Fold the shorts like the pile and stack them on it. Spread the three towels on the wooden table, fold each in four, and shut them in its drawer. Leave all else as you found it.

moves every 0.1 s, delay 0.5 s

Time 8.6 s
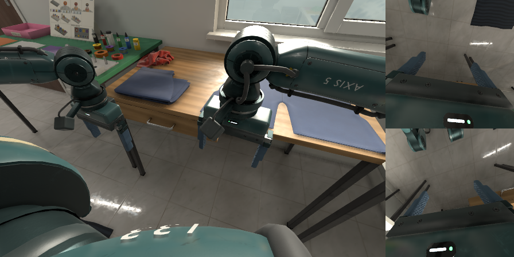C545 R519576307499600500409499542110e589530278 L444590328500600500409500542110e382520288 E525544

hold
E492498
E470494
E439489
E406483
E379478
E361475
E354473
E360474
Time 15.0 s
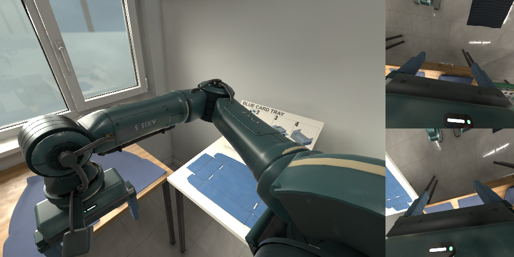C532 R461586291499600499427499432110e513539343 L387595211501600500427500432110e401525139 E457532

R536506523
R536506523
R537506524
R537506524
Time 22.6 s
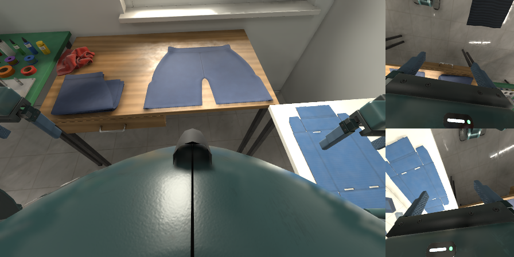C556 R590587292500600500400500500110e635534231 L407586297500600500400500500110e368516235 E500556

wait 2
B503501498
B512505493
B524510485
B536515478
R500501502 B545518473
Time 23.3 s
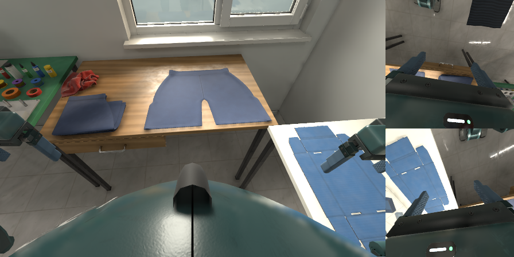C552 R590589291500600500400500500110e635535230 L407587296500600500400500500110e368517234 E500552

B552521469
B556522466
B558523465
B556522466
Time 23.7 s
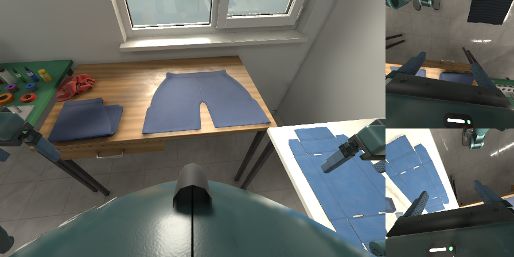C552 R590589291500600500400500500110e636536230 L407587296500600500400500500110e369517231 E500552

R500500500 B553521468
B547519471
B539516476
B529512482
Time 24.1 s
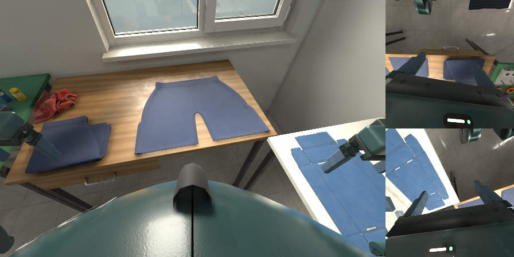C552 R591589290500600500400500500110e636535228 L407587296500600500400500500110e369517229 E500552

B518507489
hold
hold
B500500500
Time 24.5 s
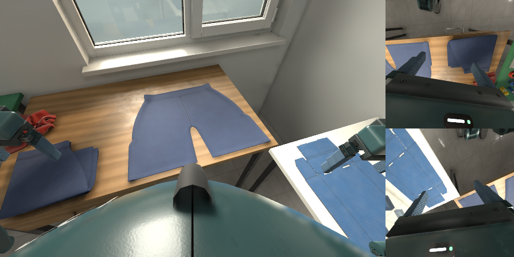C552 R591589290500600500400500500110e636535228 L407588296500600499400500500110e369517230 E500552

B502501499
B504502498
B504502497
B505502497
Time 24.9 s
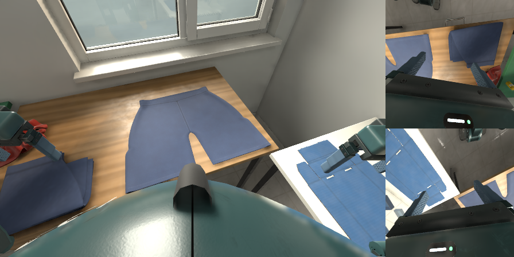C552 R591589290500600500400500500110e635535229 L407588296500600499400500500110e368517234 E500552

B506502497
B506503496
B507503496
B507503496
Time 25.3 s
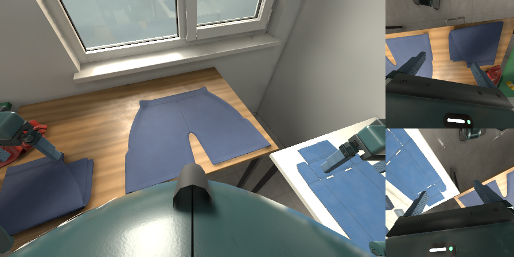C552 R591589290500600500400500500110e635535229 L407587296500600499400500500110e368517234 E500552

B508503495
B508504495
B509504495
B509504494
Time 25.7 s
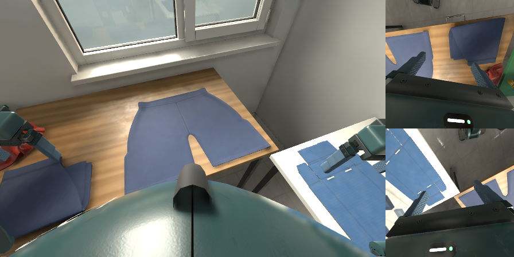C552 R590589290500600500400500500110e635535229 L407587296500600499400500500110e368517233 E500552

B509504494
B509504494
B510504494
B510504494
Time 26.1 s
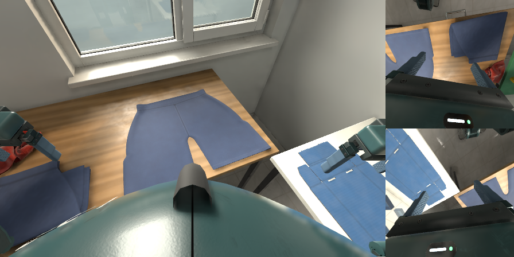C552 R590589290500600500400500500110e635535229 L407587296500600500400500500110e368517233 E500552

B510504494
B510504494
B509504494
B509504495
